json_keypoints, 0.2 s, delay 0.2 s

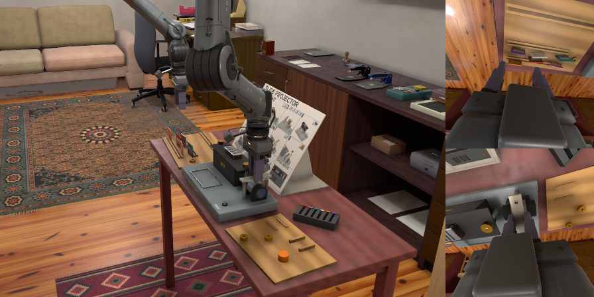R 214 -193 112, 1 0 -100, -16 -99 0, 21. L 267 398 171, 0 0 -100, -27 -96 0, 59. Base. Camera -540 -1175 718, 50 77 -39, 84 -54 1
{"right": {"points": [213.1, -193.6, 231.8, 217.1, -173.2, 111.8, 210.4, -213.6, 111.7]}, "left": {"points": [267.5, 398.1, 290.9, 256.6, 359.9, 170.9, 278.1, 436.1, 170.9]}, "base": [0.0, 0.0, 0.000]}

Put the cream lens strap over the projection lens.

{"right": {"points": [213.2, -193.5, 223.0, 216.9, -175.7, 103.0, 211.1, -210.8, 102.9]}, "left": {"points": [267.5, 398.1, 290.9, 256.5, 359.9, 170.9, 278.1, 436.1, 170.8]}, "base": [0.0, -0.1, 0.000]}
